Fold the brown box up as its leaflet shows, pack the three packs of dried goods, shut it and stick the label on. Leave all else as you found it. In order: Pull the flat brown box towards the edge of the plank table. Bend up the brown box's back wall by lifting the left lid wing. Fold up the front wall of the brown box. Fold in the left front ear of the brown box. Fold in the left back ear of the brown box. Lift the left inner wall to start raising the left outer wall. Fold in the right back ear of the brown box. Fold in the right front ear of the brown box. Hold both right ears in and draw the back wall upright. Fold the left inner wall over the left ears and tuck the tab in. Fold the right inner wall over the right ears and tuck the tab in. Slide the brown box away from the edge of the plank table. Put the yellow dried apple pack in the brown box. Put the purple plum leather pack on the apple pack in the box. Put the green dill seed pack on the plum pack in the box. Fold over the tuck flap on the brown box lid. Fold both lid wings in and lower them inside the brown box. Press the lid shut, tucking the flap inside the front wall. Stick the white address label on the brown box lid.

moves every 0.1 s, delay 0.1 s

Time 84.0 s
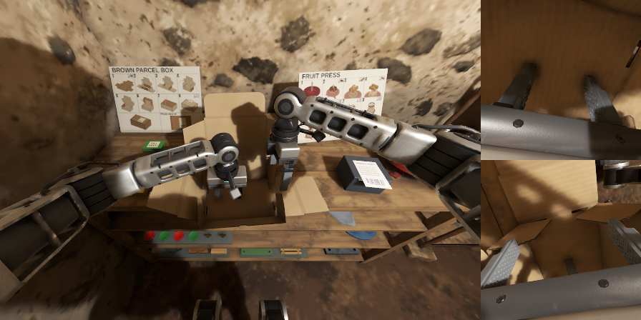C545 R528594333501599485507485401110e587546303 L490617330500600500400500494060e424565301 E500545

R502510488505500500500e512501493
R501510496510500501500
R500508507509500501500
R499507513506501500460
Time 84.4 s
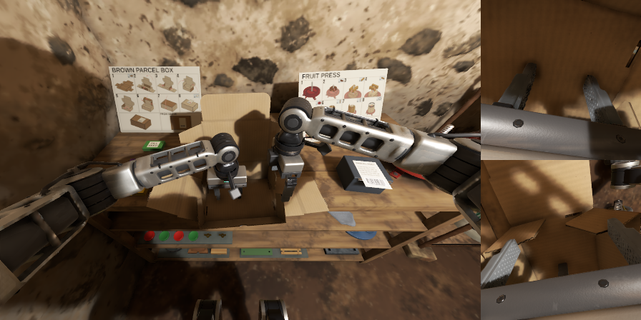C545 R529596329500600496508496400110e593547299 L490618330500600500400500494060e424565301 E500545

R499509510503501500460
R500510504501500500460
R501507502500500500488
R501506501499500500496
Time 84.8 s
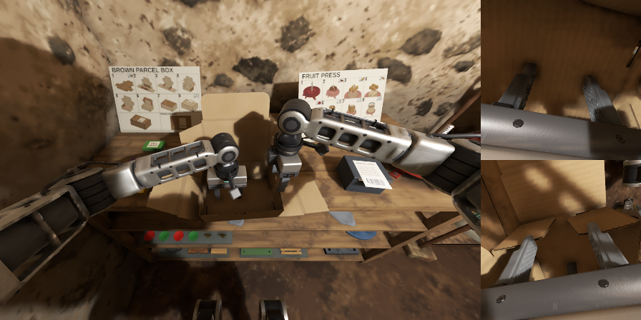C545 R528597332500600501507501400061e592548299 L490618330500600500400500494060e424565301 E500545

R500508500
R500511500
R501512500
hold
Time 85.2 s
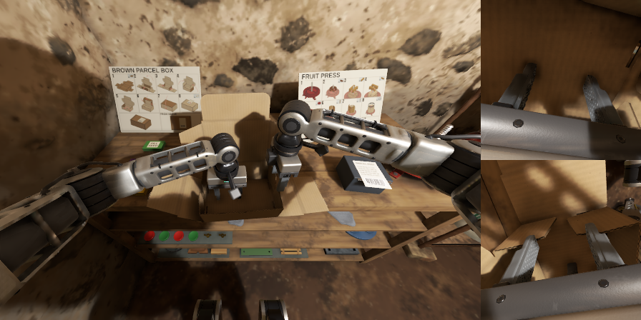C545 R528598332500600501507501400059e592548299 L490618330500600501400500494060e424565301 E500545

R501511500
hold
L500506500
L500488500
L500467500
L500452501
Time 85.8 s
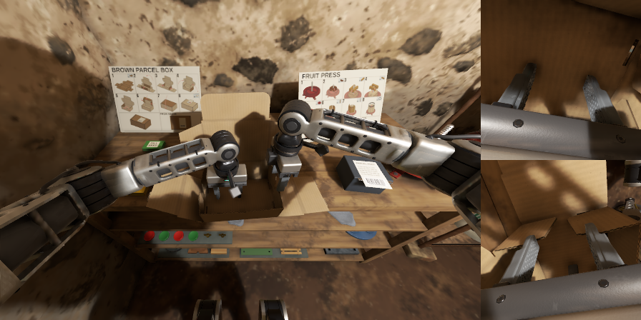C545 R528598332499600501507501400059e593548299 L490613330500600500400500494060e424564301 E500545

L497451500500500499484e494476509
L487456499502500495500e476471504
L476463497504499491500e460478493
L468471496505498488500e451490480
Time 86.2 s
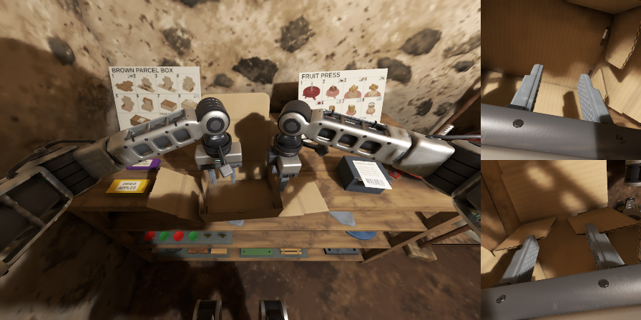C545 R528598332499600501507501400059e592548299 L486593329505600503400505493044e419554304 E500545

L464476495506498486500e447495470
L461478494507498485500
L461478494507498485500
L461478495507498485500e455495450
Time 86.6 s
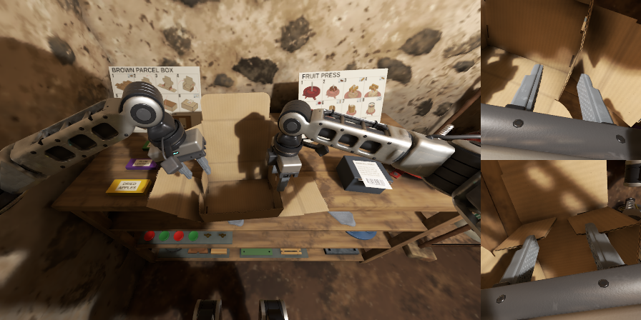C545 R528598332499600501507501400059e593548299 L470581326527595514404528492044e396551291 E500545

L461480496506498485500e457489444
L460487496506498485500
L460496497506498485500
L461508499506497484500
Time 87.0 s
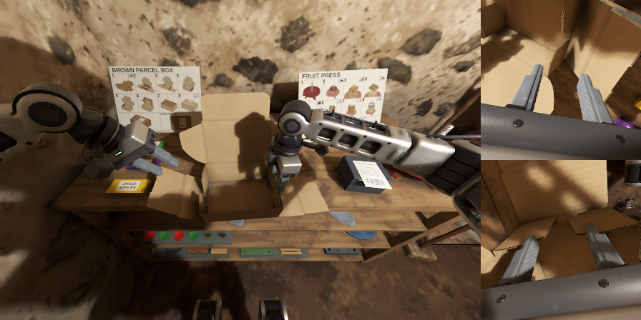C545 R528598332499600501507501400059e593548299 L452574324548585524414550494044e376545267 E500545

L462516502506496484500
L461520503506496484500
L462523503506496485500
L468529504505496486500
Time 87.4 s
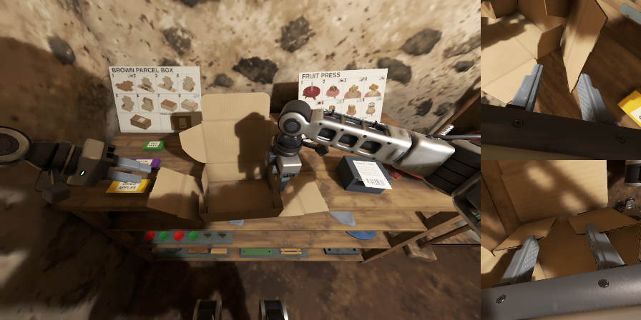C545 R528598332499600501507501400059e593548299 L435581324565568533429570495044e369529243 E500545

L477535503505497486500
L491541503503498489500
R501511499498500499486 L503542502501499492500
R501513499 L506527501
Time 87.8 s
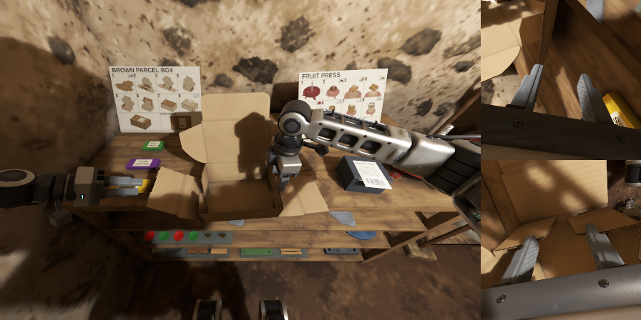C545 R528598332500600501507501400059e593548299 L427597325575553539444582496044e369530242 E500545

R501514498498500500475
R501512498 L501500500500500500500
R501510498
hold
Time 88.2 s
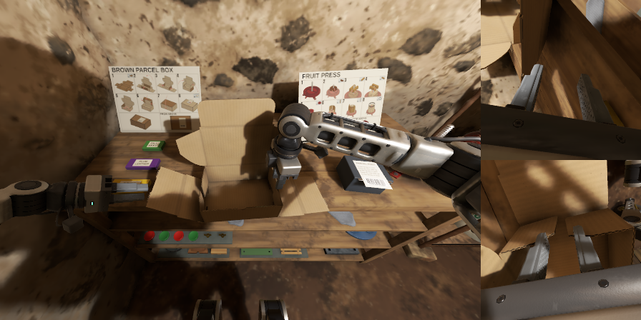C545 R528599332499600501507501400031e593549298 L428601324576551540446584496044e369535244 E500545

hold
L514500502
L527499502500500501506
L529490503500500503500
